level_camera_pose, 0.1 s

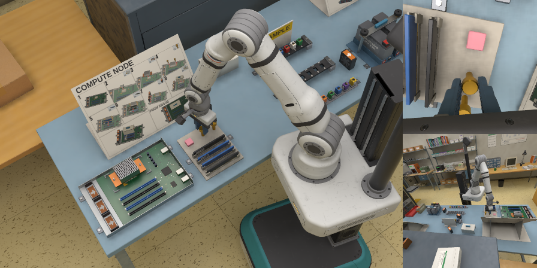R -94 1505 983, 0 100 0, -75 0 67, 24. Base. Camera 1558, -5 84 54, 100 6 0
R477876496500600500425500567024 B500500500

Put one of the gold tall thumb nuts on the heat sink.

R477876496500600500425500567017
